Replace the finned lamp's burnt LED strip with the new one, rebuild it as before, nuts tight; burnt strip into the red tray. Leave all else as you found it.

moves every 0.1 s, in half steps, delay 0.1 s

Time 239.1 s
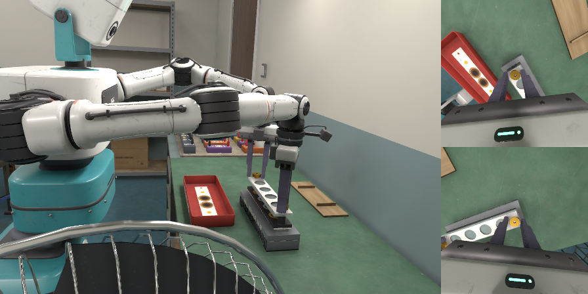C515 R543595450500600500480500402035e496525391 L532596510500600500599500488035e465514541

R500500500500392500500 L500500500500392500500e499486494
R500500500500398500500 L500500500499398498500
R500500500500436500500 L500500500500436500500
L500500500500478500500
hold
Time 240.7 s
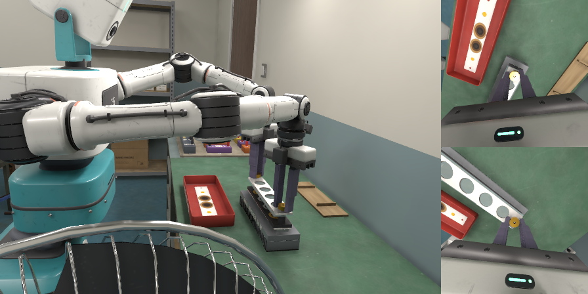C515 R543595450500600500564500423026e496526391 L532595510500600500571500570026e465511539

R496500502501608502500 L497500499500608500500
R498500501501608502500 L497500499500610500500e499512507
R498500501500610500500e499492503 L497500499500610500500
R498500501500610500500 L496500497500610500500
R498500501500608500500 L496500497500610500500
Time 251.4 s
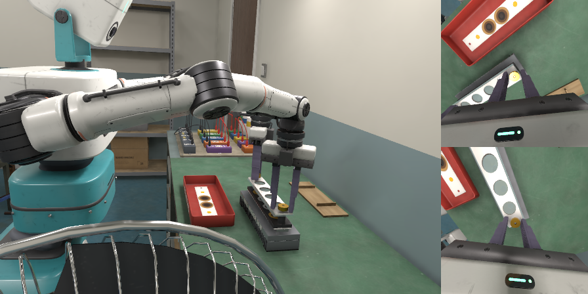C515 R543596450500600500594500466035e494516395 L532596510500600500527500596035e465525544

R502500499500492500500 L500498500500492500500
R502500499500454500500 L500500500500454500500
R500500500500414500500 L502500499500414500500
R499500498500396500500 L500500500500396500500e498494501
R499500498500392500500 L500500500500392500500
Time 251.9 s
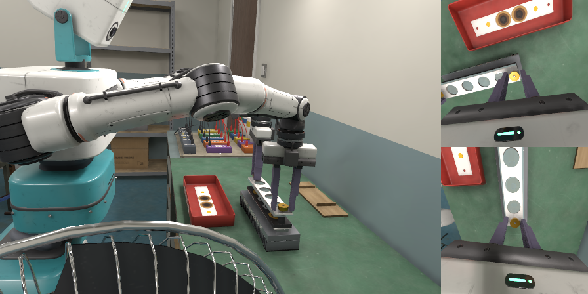C515 R543596450500600500600500509035e494516394 L532596510500600500483500599035e465525544

R500500500502390499500 L500500500500390500500e501488497
R501500502502390499500 L500500500500390500500
R500500500500392500500 L500500500500392500500
R500502500500392500500 L500500500500392500500
R500502500500392500500 L500500500500392500500e501490497
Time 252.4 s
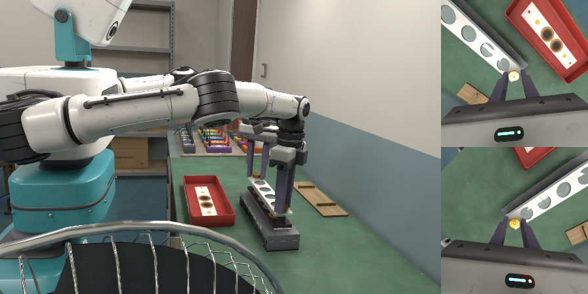C515 R543596450500600500544500590035e495519393 L532596510500600500407500537035e465523544

R502500499500392500500 L500500500500392500500
R500498500500392500500 L500500500501392502500
R500500500500390500500 L500500500501390502500e502494495
R500502500500390500500 L500500500500390500500
R500500500502392499500 L500500500500392500500e497490499
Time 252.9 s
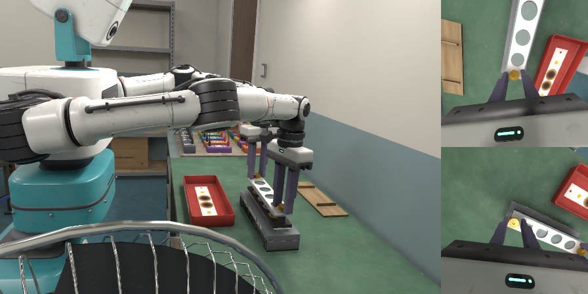C515 R543596450500600500445500584035e496521392 L532596510500600500421500439035e465521543

R498500501502392499500 L500500500500392500500
R500500500500392500500 L500498500500392500500e500486496
R500500500500392500500 L499500498500392500500
R500500500500390500500 L500500500500390500500
R500500500500390500500 L500500500500390500500e501494497
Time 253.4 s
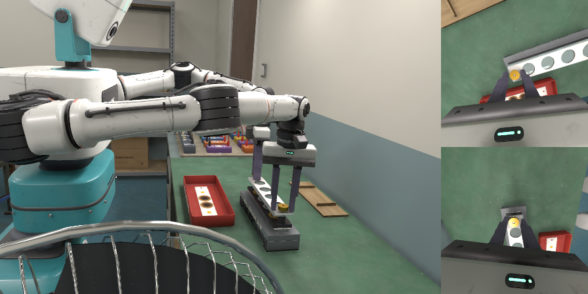C515 R543596450500600500400500497035e496523391 L532596510500600500511500401035e465518542

R500500500500392500500 L500500500500392500500
R500500500500392500500 L500500500500392500500e498488496
R500500500500392500500 L500500500500392500500
R500500500500392500500 L500500500500392500500e499484494
R500500500500392500500 L500500500500390500500
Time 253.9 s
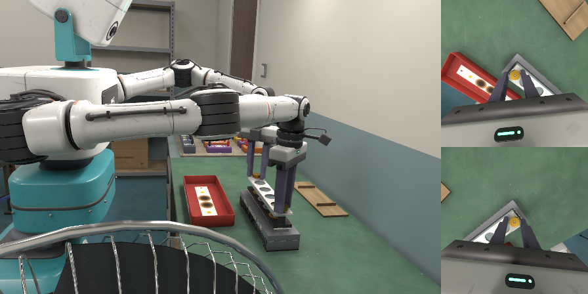C515 R543596450500600500451500413035e496525391 L532596510500600501591500458035e465516541

R500500500500390500500 L500500500500390500500
R500500500500390500500 L500500500499392498500e498486496
R500500500500392500500 L500500500499392498500
R500500500500400500500e498494501 L500500500500400500500
R500500500500438500500 L500500500500438500500
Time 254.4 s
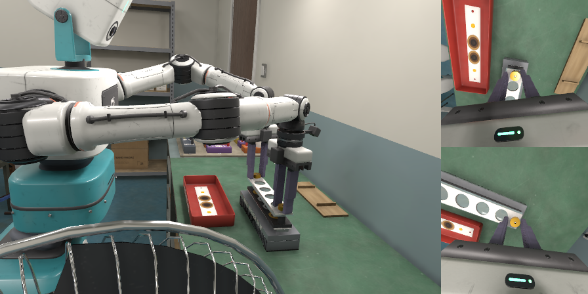C515 R543596450500600500549500413035e496526391 L531596510500600500583500556035e465512540

R500500500500478500500 L500500500500478500500
R500500500
R500500500500500500487 L500500500500500500487
L500500500
hold
hold
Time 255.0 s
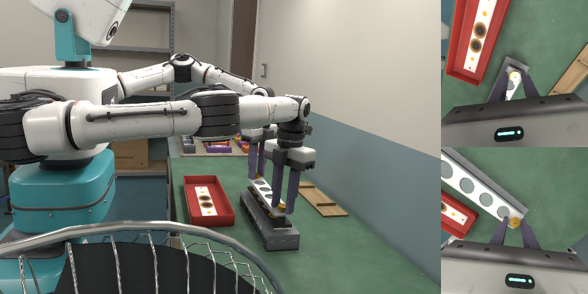C515 R543596450499600500564500423035e496526391 L532596510500600500571500570035e465512539

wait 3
R499500503500500500495 L499500498500500500495
hold
hold
R499500503500546500500 L499500498500546500500
R499500503500590500500 L499500498500592500500e500508504
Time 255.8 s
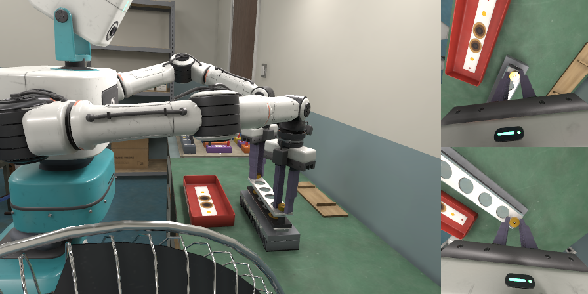C515 R543596449500600500564500423026e496526391 L532596510500600500571499570026e465512539

R499500503500608500500 L497500499500608500500
R499500503500610500500 L497500499500610500500
R499500503500608500500 L497500499501610502500e500512504
R498500501500608500500 L496500497501610502500
R498500501500610500500 L496500497501610502500
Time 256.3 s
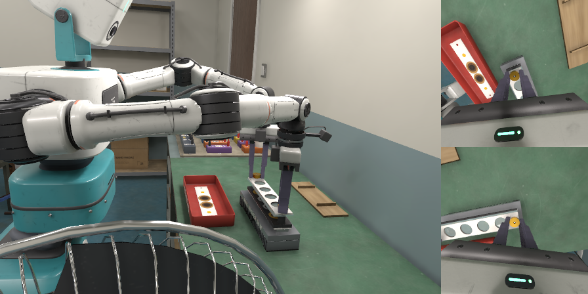C515 R543596450500600500475500403026e496525391 L532596510501600500599499484026e465515541

R498500501500610500500 L496500497499610503500e499510503
R498500501500608500500 L495500498499612503500
R498500501500608500500 L495500498501612502500e499506503
R497500499500608500500 L496500500501610502500
R497500499498608501500 L496500500501610502500
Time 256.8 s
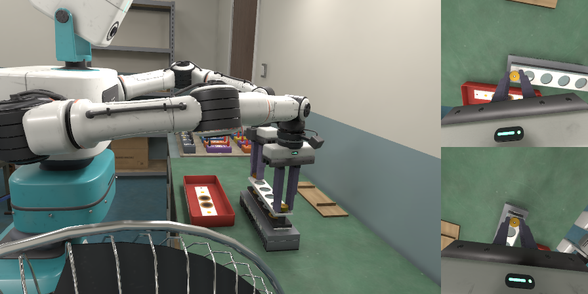C515 R543596450500600500404500471026e496523391 L532596510501600500536500407026e465518542

R497500499498610501500 L494500501501610502500e501508502
R497500499500610500500 L494500501501610502500
R496500500500608500500 L494500501501610502500
R496500500500608500500 L494500501501610502500e499508503
R496500500501608502500 L495500503501610502500
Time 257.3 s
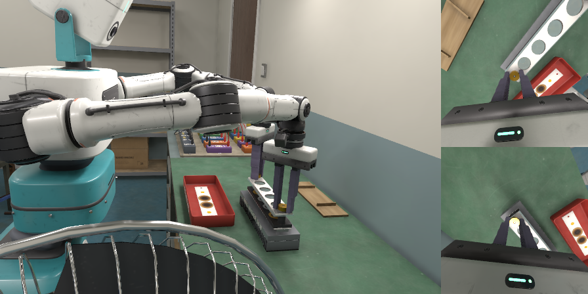C515 R544596450500600500426500567026e496522392 L532596510500600500439500421026e465521543

R496500500501608502500 L495500503503610501500e502502499
R496500500501610502500 L495500503502610499500
R494500501501610502500e498486505 L496500502500610500500
R494500501501608502500 L496500502500610500500
R495500503501608502500 L497500504500610500500e499506503
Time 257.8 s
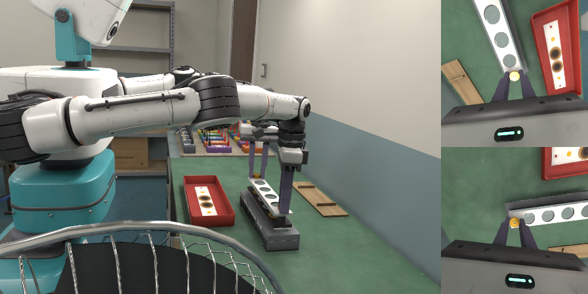C515 R544596450501600500520500598026e495520392 L532596509500600500401500511026e465522543

R495500503501608502500 L497500504500610500500
R495500503501608502500 L497502504500610500500
R495500503501608502500 L499502503500608500500e500502500
R495500503501610502500 L499502503500608500500
R496500505501610502500 L498502501500610500500
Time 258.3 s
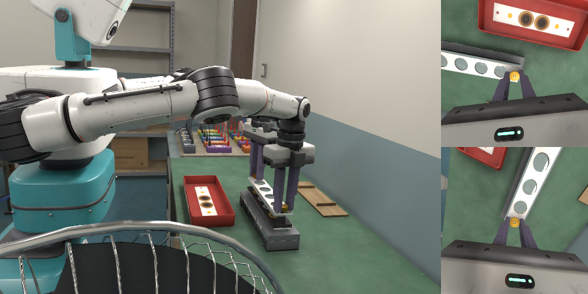C515 R544596449501600500594500534026e495517393 L532596510500600500459500591026e465524544

R496502505501600502510 L498502501500602500510e498502501
R497500504501562502509 L498502501500564500509
R497500504501522502500
hold
hold
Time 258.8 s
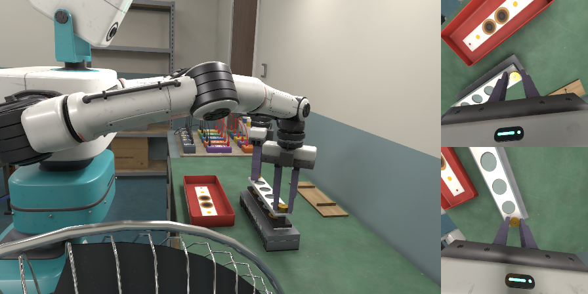C515 R543596449500600500594500465026e494516394 L531597510499600500527500596036e465525544

hold
R500500500500492500500 L502498499500492500500
R500500500500454500500 L502498499500454500500
R500500500500412500500 L500500500500412500500
R501500497500392500500 L500500500502392499500
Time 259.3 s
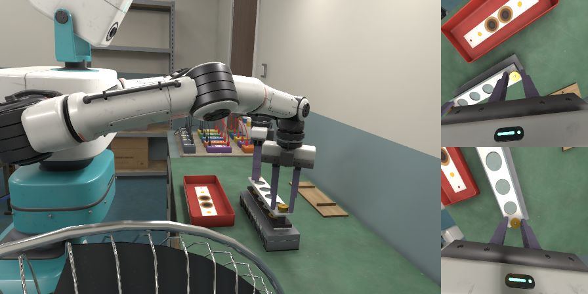C515 R543596450500600500598500480035e494516394 L532596510500600500512500599035e465525544

R501502497500390500500 L500500500502390499500e498492501
R500500500500390500500 L500500500500390500500
R501500502502390499500 L500500500500390500500e499490498
R500502500502388499500 L500502500500388500500
R500500500499388498500 L500500500500388500500
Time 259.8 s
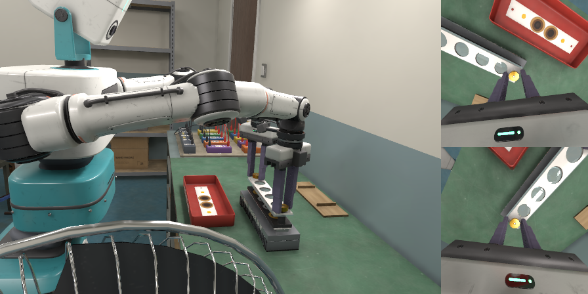C515 R543596450500600500568500574035e495519393 L532597510500600500421500562035e465523544

R500498500499390498500 L500500500500390500500e499492498
R499500503500390500500 L500500500500390500500
R501502497500390500500 L500498500500390500500e499490498
R500500500500390500500 L500500500500390500500
R500500500500390500500 L500500500500390500500e499492498
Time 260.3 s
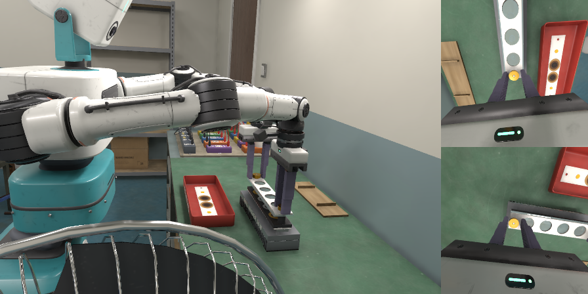C515 R543596450500600500470500595035e496521392 L532596510500600500407500463035e465521543

R501500502500388500500 L500500500500388500500
R500500500500388500500 L500500500500388500500e502488495
R500500500500390500500 L500500500500390500500
R499500498500390500500 L500500500500390500500
R500500500500390500500e500500500 L500500500500390500500e499492498
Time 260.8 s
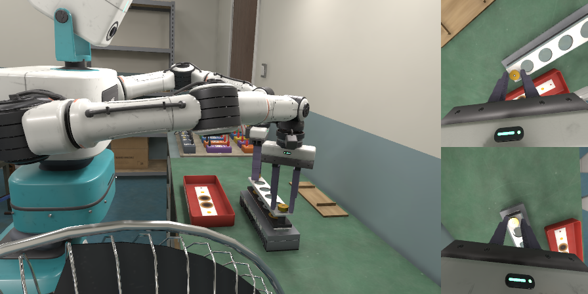C515 R543596450500600500402500522035e496523391 L532597510500600501486501401035e465519543

R500500500500390500500 L500500500500390500500
R500500500500388500500 L499498498500390500500e500488496
R500500500500388500500 L500500500500388500500
R500500500500390500500 L500500500500388500500e498488496
R500500500500390500500 L500500500499390498500
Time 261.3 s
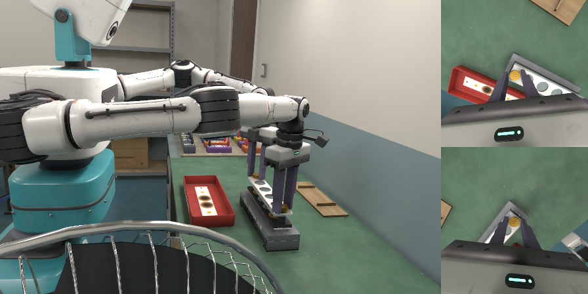C515 R543596450500600500433500426035e496524391 L532596510500600501579501439035e465517541

R500500500500398500500 L500500500499398498500e499490498
R500500500500436500500 L500502500498436501500
R500500500498476501500 L500500500500476500500
L500500500500496500500
R500500500500502500483 L500500500500502500483
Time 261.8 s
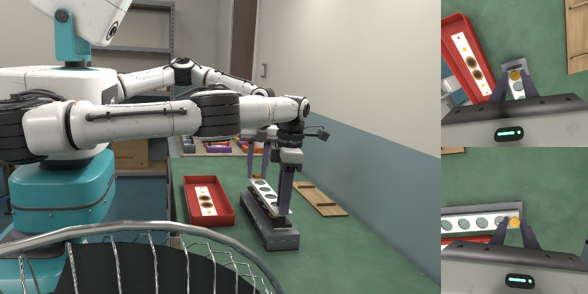C515 R543596450500600500497500400035e496526391 L532597510500600500600500505035e465515541

L500500500
hold
hold
hold
hold
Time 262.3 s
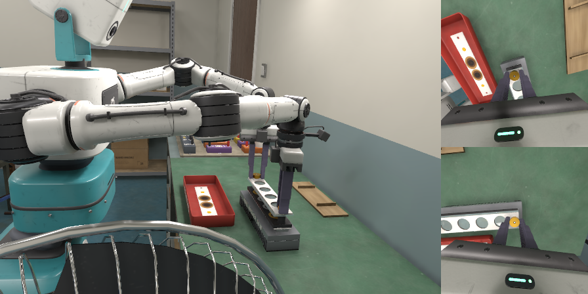C515 R543596450500600500496500400027e496526391 L532597510500600500600500504027e465515541

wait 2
R501500502500536500500 L497500499500538500500
R501500502500574500500 L497500499500574500500e499504503
R500500500500588500500 L497500499500588500500
R500500500500590500500 L497500499500590500500
R500500500500590500500 L497500499500592500500e500508504
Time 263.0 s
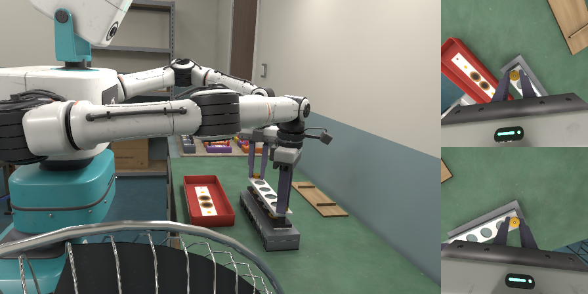C515 R543596450500600500454500411027e496525391 L532597510500600500592500462027e465516541

R500500500500586500500 L497500499500588500500
R499500498500564500500 L497500499500566500500
R499500498500542500500 L496500500500542500500
R499500498500532500500 L496500502500532500500
R499500498500530500500 L496500502501532502500
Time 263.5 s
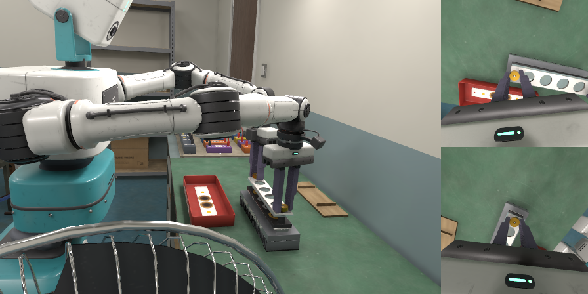C515 R543596450500600500409500458027e496524391 L532597510501600500549500413027e465518542

R499500498500530500500 L496500502501532502500e501498497
R497500499500530500500 L496500500501530502500
R497500499500528500500 L496500500501530502500
R497500499500528500500 L496500500501530502500
R497500499500528500500e501494502 L496500502501530502500
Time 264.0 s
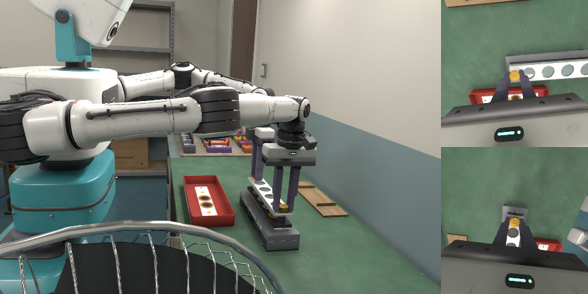C515 R543596450500600500401500486027e496524391 L532597510501600500523500403027e465518542

R496500497498530501500 L496500502501530502500
R496500497498530501500 L496500502501530502500
R496500497500528500500 L496500502501530502500
R496500497500528500500 L496500502501532502500
R496500497498530501500 L496500502500532500500
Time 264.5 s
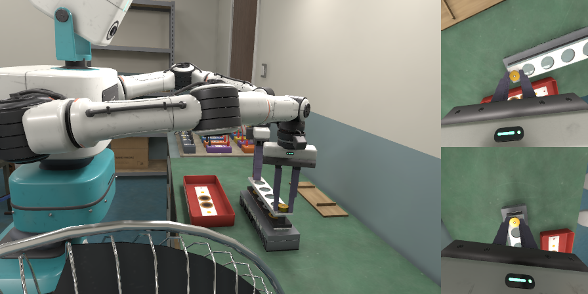C515 R543596450500600501401500514027e496523391 L532597510500600500495500400027e465519543

R496500497498530501500 L496500502500530500500
R496500497498528501500 L496500502501530502500
R496500497498528501500 L496500502501530502500e501498497
R495500498498528501500 L496500502501530502500
R495500498498528501500 L496500502501530502500
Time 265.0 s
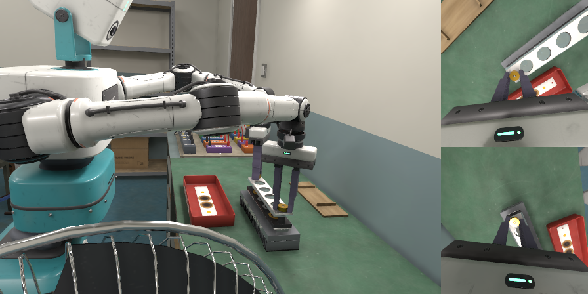C515 R544596450500600501409500541027e496523391 L532597510500600500467500405027e465520543

R495500498498530501500 L496500502500532500500
R495500498498530501500 L496500502500532500500
R495500498499528503500 L496500502501530502500
R495500498499528503500 L496500502501530502500
R495500498498528501500 L496500502500532500500
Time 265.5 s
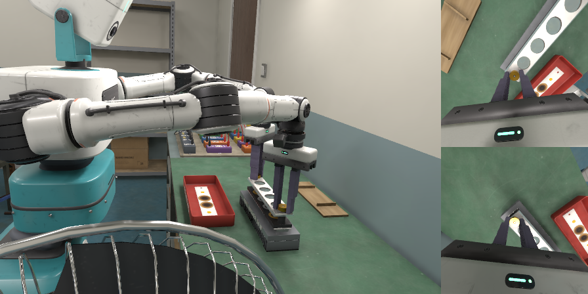C515 R544596450501600500424500565027e496523392 L532597510500600500442500418027e465521543

R495500498498530501500 L496500502500532500500e500496500
R498498501500498500500 L498498501500498500500
hold
L500500500500492500500
hold
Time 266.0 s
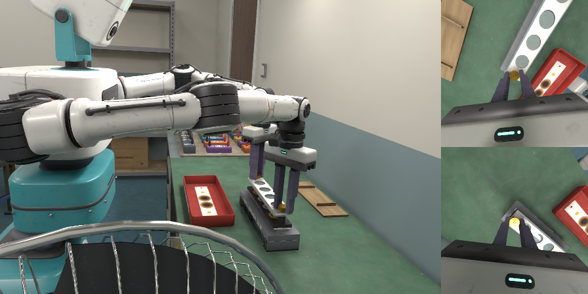C515 R544596450501600500431500572027e496523392 L532597510500600500434500425027e465521543

hold
R498498501500532500500
R498498501500566500500
R498498501500578500500
R498498501500578500500
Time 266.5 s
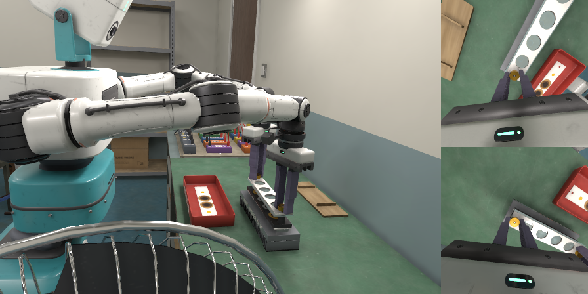C515 R544596450501600500457500590027e496522392 L532597510500600500434500425027e465521543

R498498501500580500500
R498498501500580500500
R498498501500580500500
R497498504502580499500
R497498504502580499500
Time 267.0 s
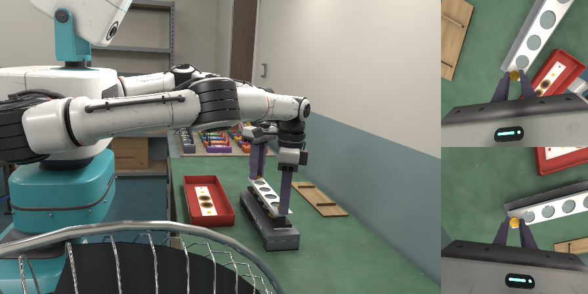C515 R544597450501600500530500596027e496521392 L532597510500600500434500425027e465521543

R497498504503580501500
R497498504503580501500
R498498505503580501500
R498498505503578501500
R500498504503574501500
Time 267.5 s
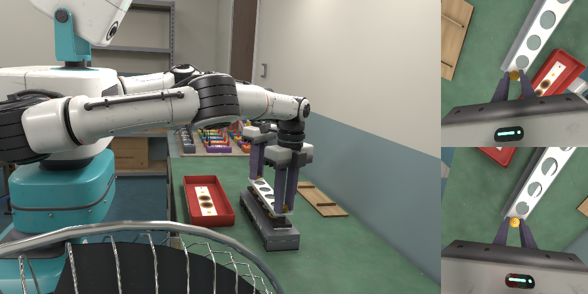C515 R544597449501600500587500550027e495520392 L532597510500600500434500425027e465521543

R500498504502546499500
R500498504502516499500
hold
hold
R500500500500500500500
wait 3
